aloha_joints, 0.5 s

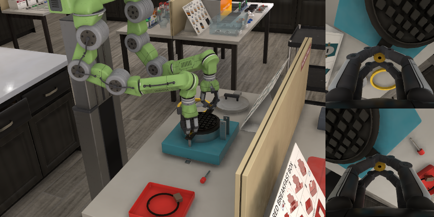R joints -15 -26 81 44 138 121 -161, 459 -94 151, 0 0 -100, 70 -71 0, 0, tips 19 -4 146, 18 2 144, -18 4 144, -18 -2 146. L joints -4 -11 40 84 121 147 156, 458 170 150, 0 0 -100, -86 -51 0, 0, tips 19 5 146, 18 -5 145, -18 -6 145, -18 5 145. Torso joints 848. Base. Camera 1077 -1464 1092, -42 77 -48, 89 44 -7
[-0.073, -0.188, 0.692, 1.458, 2.103, 2.567, 2.715, 0.00, 0.019, 0.005, 0.146, 0.018, -0.005, 0.145, -0.018, -0.006, 0.145, -0.018, 0.005, 0.145, -0.267, -0.461, 1.414, 0.762, 2.415, 2.116, -2.810, 0.00, 0.019, -0.004, 0.146, 0.018, 0.002, 0.144, -0.018, 0.004, 0.144, -0.018, -0.002, 0.146, 0.848, 0.000, 0.000, 0.000]

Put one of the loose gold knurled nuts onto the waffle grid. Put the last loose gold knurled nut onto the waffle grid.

[-0.072, -0.208, 0.716, 1.427, 2.149, 2.511, 2.421, 0.00, 0.018, -0.008, 0.139, 0.018, 0.014, 0.134, -0.018, 0.014, 0.135, -0.018, -0.015, 0.135, -0.270, -0.446, 1.346, 0.819, 2.410, 2.121, -2.474, 0.00, 0.019, 0.009, 0.138, 0.018, -0.014, 0.134, -0.018, -0.013, 0.134, -0.018, 0.018, 0.133, 0.847, 0.000, 0.000, 0.000]
